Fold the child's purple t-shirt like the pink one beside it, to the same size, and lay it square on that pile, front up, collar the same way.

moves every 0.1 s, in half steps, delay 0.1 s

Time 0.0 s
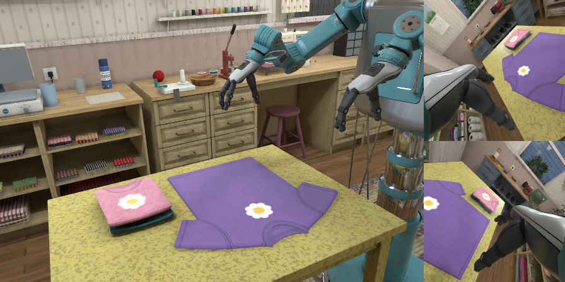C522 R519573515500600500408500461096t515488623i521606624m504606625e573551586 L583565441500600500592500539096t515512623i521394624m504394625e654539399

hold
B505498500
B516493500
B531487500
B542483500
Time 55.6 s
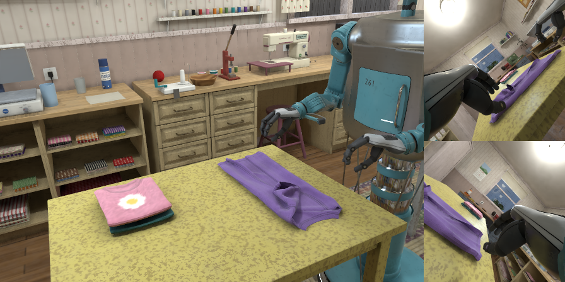C522 R546611536442577474430436468031t515524624i521570626m504570625e631600617 L597611473433574495574567506031t515476624i521430626m504430625e685582415

hold
hold
hold
hold
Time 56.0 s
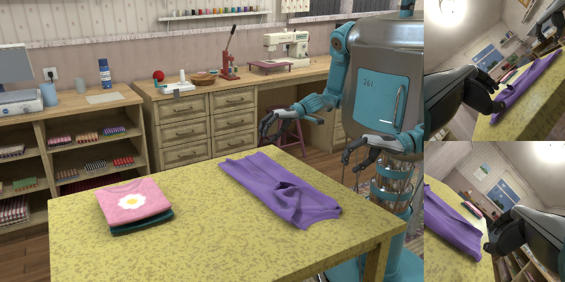C522 R545611536442577474430436468031t515524624i521570626m504570625e630600617 L596611473433574495574567506031t515476624i521430626m504430625e685582415

R492500497502500497500t500503500i500496500m500496500 L494498498500498497500
R485500494502500494500t500504500i500494500m500495500 L487496498501496496500
R473500490503500490500t500504500i500494500m500495500 L475496494502496491500
R464498488506500485500t500504500i500494500m500494500 L467496490502494487500
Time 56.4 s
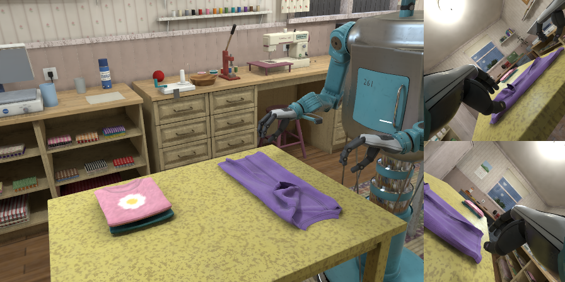C522 R542612535445580475427440468023t515527624i521564626m504565626e625601616 L593610472436577494576564508031t515476624i521430626m504430625e682583415

R456498485508500483500t500504500i500494500m500495500 L462494491504492485500
R452500481507500480500t500504500i500494500m500494500 L459492491502490484500
R449500481508500479500t500504501i500494500m500494500 L456494492502490481500
R449498481510500480500t500504500 L453496492503490482500
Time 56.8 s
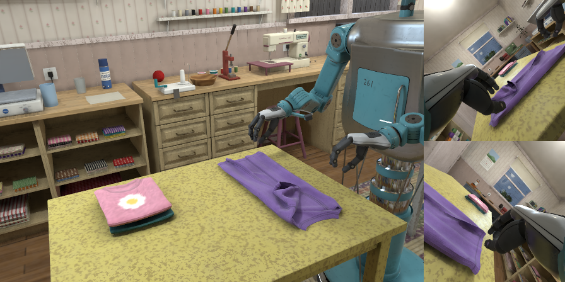C522 R534612532455587480420451465012t515531624i521558626m504559626e612601612 L586609470445583491582556514031t515476624i521430626m504430625e676586416

R449500481508500479500t500505500 L453496492503490482500e438510513
R450500480508500479500t500503499i500498499m500499499 L453496492502488481500e435508513
R450500480508500479500t501508498i499495498m500497499 L454498495503488480500
R450502480508500479500t500501500i500500499m500499500 L454498495505490476500
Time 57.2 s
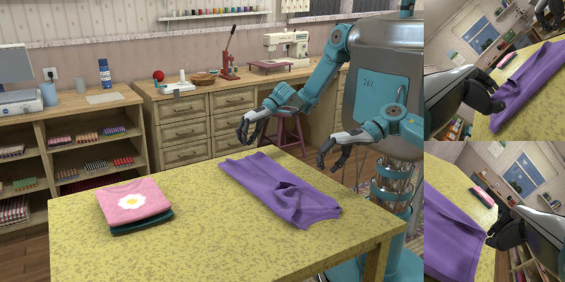C522 R522612527472595487413469461002t516537624i521553625m504555625e592599602 L575609468460591490588541523031t515476624i521430626m504430625e659589420

R450508480508500479500t500505498i500498499m500498499 L452500497508490473500
R450512480510500480500t500509497i500495498m500497499 L451500495509490472500
R452516481510498480500t501511496i499494498m500497498 L451502498510490470500
R456518482507498480500t501505499i499497499m500499500 L453502502510490473500
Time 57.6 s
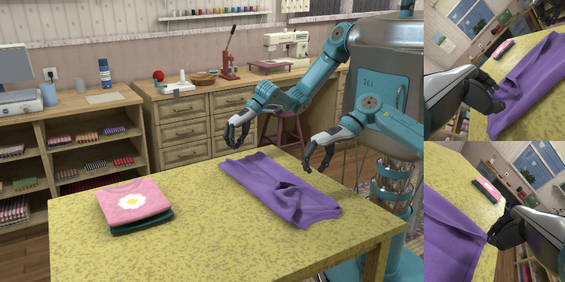C522 R513614523485599494410484460000t515542622i521552624m504552624e583596594 L566610467478597493592523531031t515476624i521430626m504430625e648589424

R460518483506500482500t500496502i500503501m500504501 L458502503509490474500e441486525
R466518485506500485500m500504502 L463504502507492478500e449484521
R473514490506500489500 L472502501505494484500
R482510494502500494500 L482502501503496490500
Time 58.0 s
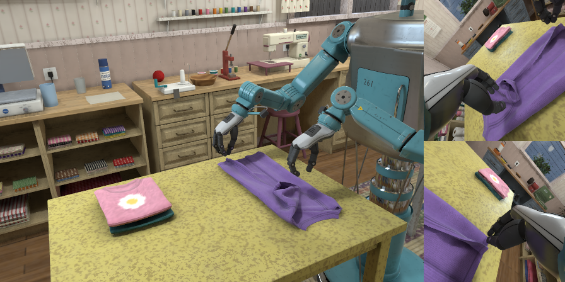C522 R505619520499600500409499459001t515539624i521554625m504555625e574590583 L558611468498600499592502538031t515476624i521430626m504430625e634585431

R492504497 L490500500502498494500
R498500499500500500500 L497500500501500498500
hold
hold
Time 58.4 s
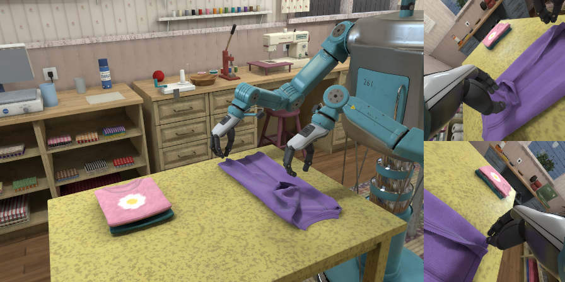C522 R504619519500600500409500459001t515539624i521555625m504556626e573589582 L557611468500600500592500539031t515476624i521430626m504430625e632585432

R500508500 L502502501t500499500i500502500m500501500
R499514502 L502504501500502500500t500496499i500504499
R499520502 L502508501500506500500t500499500i500501500
R499524502 L502510504500508500500t500496499i500503499m500501500
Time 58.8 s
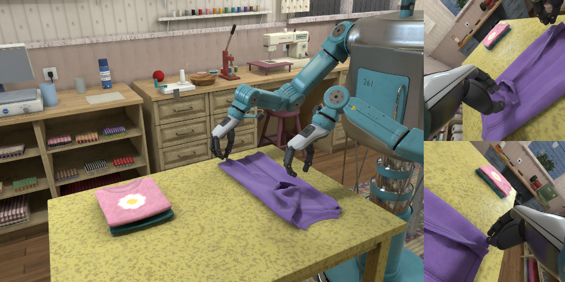C522 R504622519500600500409500459001t515539624i521555625m504556626e573590582 L557612468500600500593500537027t516474624i521433625m504431625e633585431

R500522503 L502510504500510500500t500492499i500505499m500502500
R503516502 L504512505500510500500t500501500i500499500m500500501
R509510504 L502514507502510501500
R517506508 L502514507500512500500m500499500
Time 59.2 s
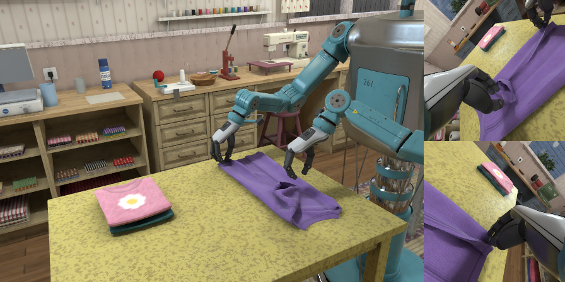C522 R504626520500600500409500459001t515539624i521555625m504556626e575591583 L557614470500600500595500530025t516473624i521433625m504431626e634586430

R523504510 L502514504500512500500
R524502511 L502514504500512500500t500501501
R524500511 L502516504500512500500
R524502511 L502516504500512500500
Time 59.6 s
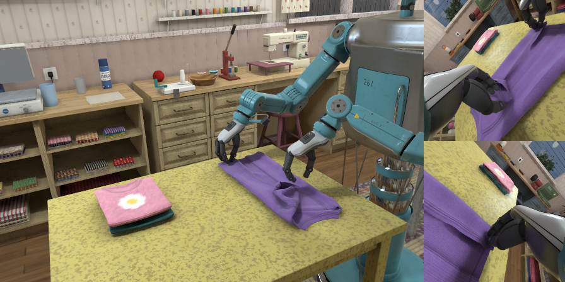C522 R509626522500600500409500459001t515539624i521555625m504556626e577593586 L558617471500600500598500522028t515475624i521432625m504431625e636586430

R523502510e508504519 L502514501502512501500
R523500510 L500514500502510501500
R523500510 L500516500500506500500
R521502508 L500516503
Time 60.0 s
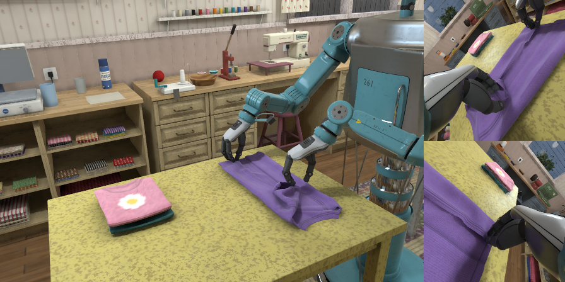C522 R515626525500600500409500459001t515539624i521555625m504556626e581595591 L558621471500600500599500514028t515475625i521432625m504431625e638586428

R518498506 L500514503
R515496506 L500514503
R512490504 L502516501
R512484504i500501500 L500514500
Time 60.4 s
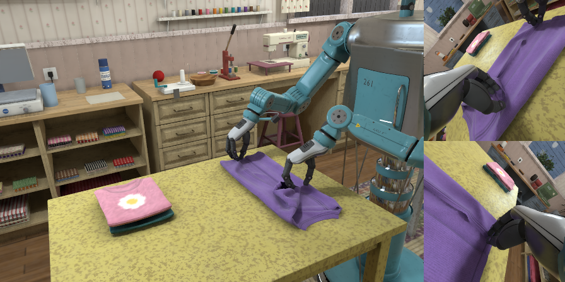C522 R518626526500600500409500459001t515539624i521555625m504556626e582595593 L558623471500600500599500514028t515475625i521432625m504431625e639587429

R510478503 L500512500
R509476504 L500510500
R505478504 L500508500
R503484502
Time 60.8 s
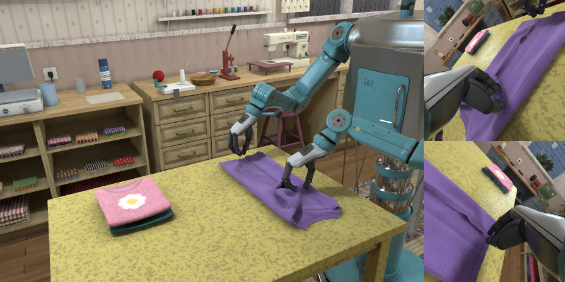C522 R520621527500600500409500459002t515539624i521556625m504556626e582595594 L558626471500600500599500514028t515475625i521432625m504431625e639588429

L500502500
R500498500
hold
hold
R503490502t500494500i500506500m500506500 Lt500494500i500504500m500505500
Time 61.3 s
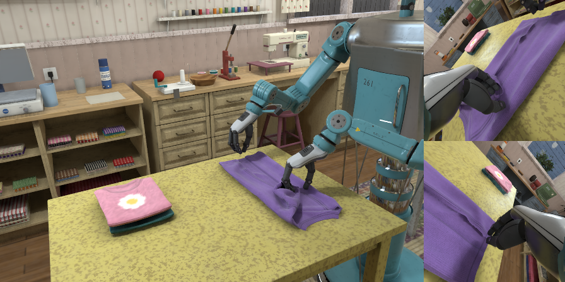C522 R520620527500600500409500459002t515539624i521556625m504556626e582595594 L558626471500600500599500514028t515475625i521432625m504431625e640588429

R507480508t500488500i500511500m500511500
R512472514t500486500i500513500m500513500 Lt500494500i500504500m500505500
R517466518 Lt500494500i500504500m500505500
R520462520501500498500 Lt500495500i500504500m500505500
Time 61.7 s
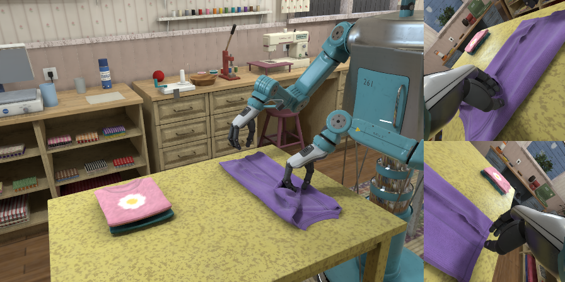C522 R522615529500600500409500459026t515527624i521567625m504567625e581594595 L558626471500600500599500514017t516469625i521436625m504437625e640588429

R522460524 Lt500495500i500504500m500505500
R525462526 Lt500495500i500505500m500505500
R527466528 Lt499495500m500505500
R526468529 Lt499494500i500505500m500505500
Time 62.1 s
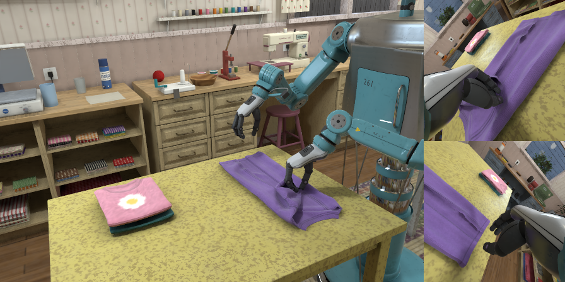C522 R528605535500600500409500459031t515524624i521570625m504570626e581593600 L558626471500600500599500514004t515462625i521442625m504444626e640588429

R527470530 Lt500493500i500505500m500505500
R528474529 Lt500494500i500505500m500506500
R528478529 Lt500494499i500506499m500506499
R522482524 Li500507499m500506499
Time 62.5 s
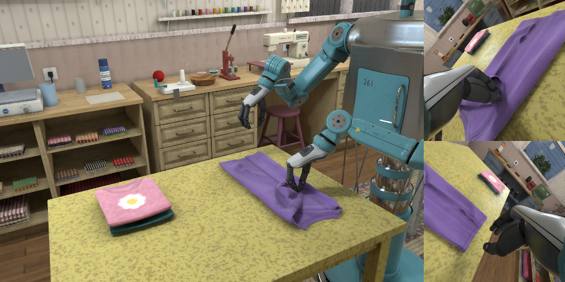C522 R534600542500600500409500459031t515523624i521570625m504570626e583592606 L558626471500600500599500514000t515457626i521447626m504450626e640588429

R515488516 Li500506499
R508496509 Lt501495498i500503499m500501499
Lt502483494i499509496m500505497
Lt503472489i498515493m501508495
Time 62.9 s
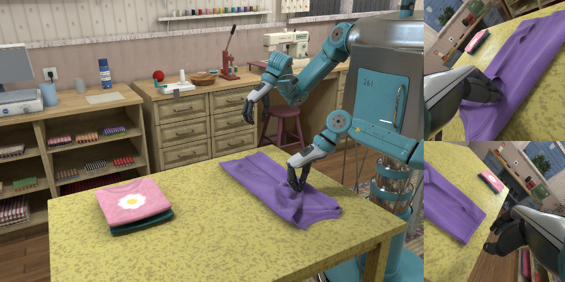C522 R536598544500600500409500459031t515523624i521570625m504570626e584592608 L558626471500600500599500514000t514457625i522450625m504451625e640588429

Lt505465484i497519490m501511494
hold
Li496517491
hold
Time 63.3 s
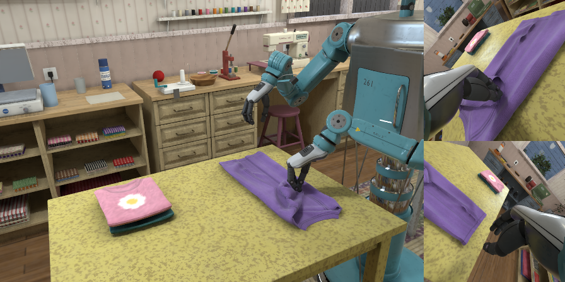C522 R536598544500600500409500459031t515523624i521570625m504570626e584592608 L558626471500600500599500514000t513452624i522450625m504452625e640588429

R498498499
hold
Li498520490
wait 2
L501498498499500502500
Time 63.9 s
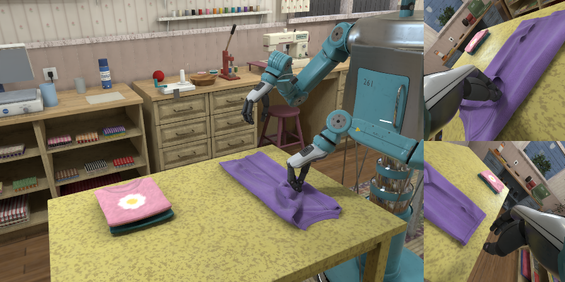C522 R536598544500600500409500459031t515523624i521570625m504570626e583592607 L558626471500600500599500514000t513452624i521450625m503452625e640588429

L504494498
L506490499499500504500
L507488498500500507500
L510490497500500507500
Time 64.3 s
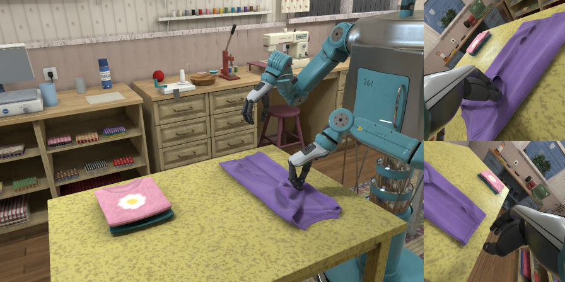C522 R536598544500600500409500459031t515523624i521570625m504570626e583592607 L559625471497600499599503514000t513452624i521450625m503452625e641588428

L514492495500502507500i498520490
L515494494500504507500
L515496494499506504500
L516498492499508504500
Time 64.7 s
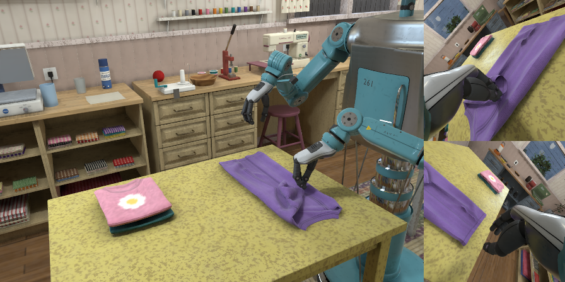C522 R536598544500600500409500459031t515523624i521570625m504570626e583592607 L562623470492600499599508511000t513452624i521450625m503452625e645588426

L517498490500508507500t502505500i499500500m501498500
L518498489500506507500i499500500e525492476
L519500492500506507500i500501500
L517502490500508507500t501496498i500505498m500500499
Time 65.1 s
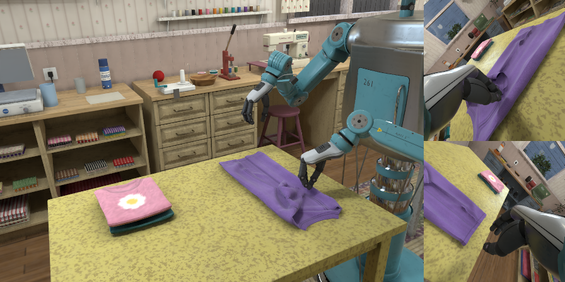C522 R536598544500600500409500459031t515523624i521570625m504570626e583592607 L565623468487599499599513507000t514456624i521448626m504451625e650587422

L516504492500510507500t501496498i500504498
L515504494501510508500t501498499i500502499m499499500
L515506494501510508500t501498499
L512504494
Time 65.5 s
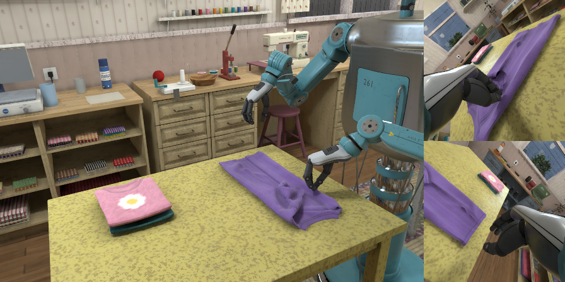C522 R536598544500600500409500459031t515523624i521570625m504570626e583592607 L568623467481598500598519499000t514456624i522448626m504451624e656586418

L507504498500504503500
hold
Lt501496500i500503499m500503501
L500500500t502483495i499510496m501506499
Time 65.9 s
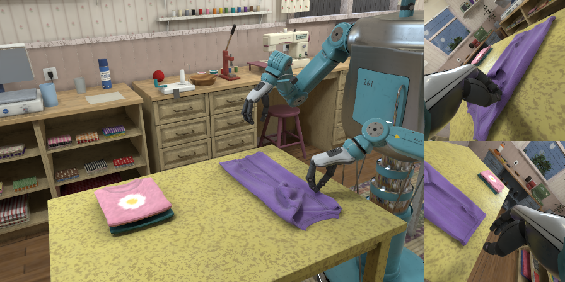C522 R536598544500600500409500459031t515523624i521570625m504570626e583592607 L570624466479598501598521497000t514456623i522448626m503451624e659585417

Lt503473489i498517492m501509496
Lt504468485i497520490m502510494
Li498521490
Lt507471486
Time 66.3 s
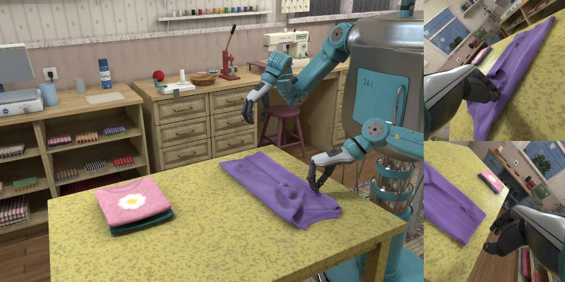C522 R536598544500600500409500459031t515523624i521570625m504570626e583592607 L570624466479598501598521497000t512451623i519448626m502452625e659585417

hold
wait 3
Lt502506501i499499500m502498500
Lt502508501i500499501
Lt503485493i499512495m502507497
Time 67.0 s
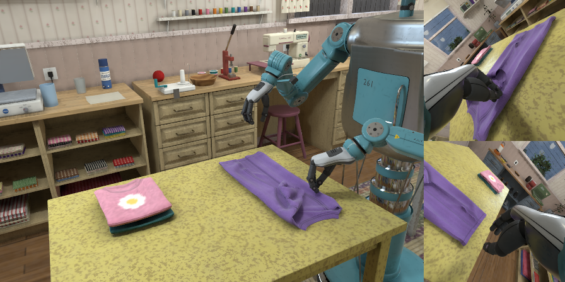C522 R536598544500600500409500459031t515523624i521570625m504570626e583592607 L570624466479598501598521497000t513452624i522447626m503451625e659585417

Lt504472487i497521490m502511495
Lt505471487i496521490m501511495
Lm500511494
Lt503472486i496520490
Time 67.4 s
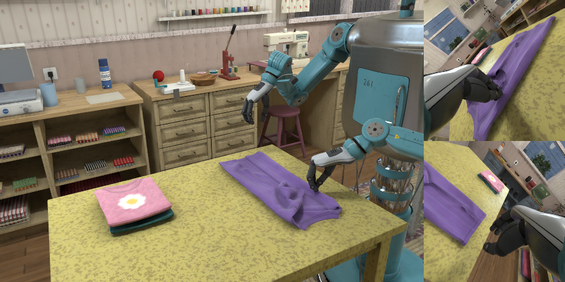C522 R536598544500600500409500459031t515523624i521570625m504570626e583592607 L570624466479598501598521497000t516451624i523449626m508452626e659585417

hold
hold
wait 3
Lt501507501i499500500m499498500
hold
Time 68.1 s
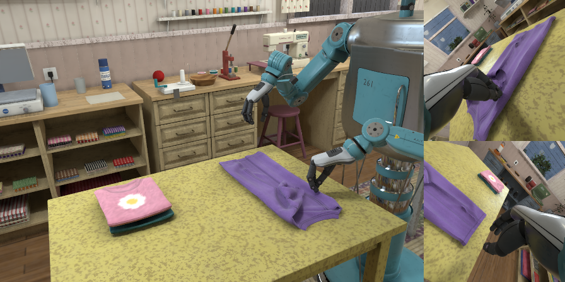C522 R536598544500600500409500459031t515523624i521570625m504570626e583592607 L570624466479598501598521497000t514451624i522449626m505452626e659585417

Lt504475487i497520490m500510494
Lt505471486i497523489m501511494
Lt505472487
hold
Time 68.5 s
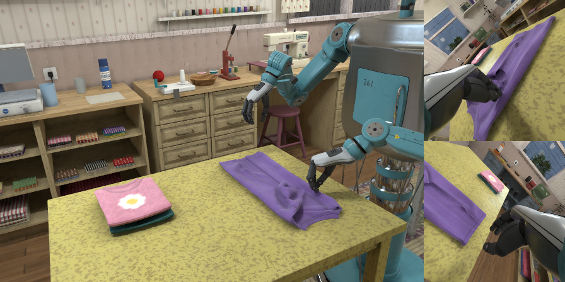C522 R536598544500600500409500459031t515523624i521570625m504570626e583592607 L570624466479598501598521497000t512449623i521450625m502452625e659585417

Lt502508502i501499501m502497501
Lt502509501
Lt501508500i501500500
Lt502483493i498514494m501507497
